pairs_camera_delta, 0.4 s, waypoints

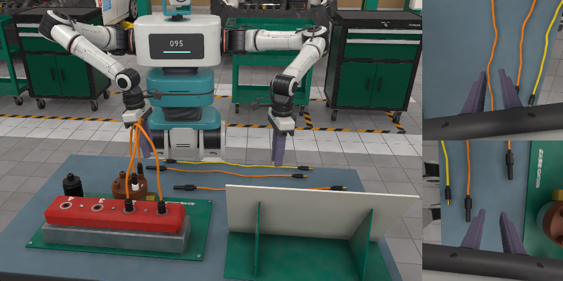R -214 38 1323, 19 89 41, -22 45 -87, 30. L 217 64 1265, -1 89 46, -14 -45 88, 25. Base. Camera 759, -1 -89 -46

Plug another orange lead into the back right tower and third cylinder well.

R: position x=+29 y=+9 z=+63 rotation rx=+3.6 ry=-12.9 rz=+16.0 | L: position x=+80 y=+1 z=+73 rotation rx=+1.7 ry=+19.2 rz=-17.2 | base forward=+0 left=+0 turn_left=+0.0
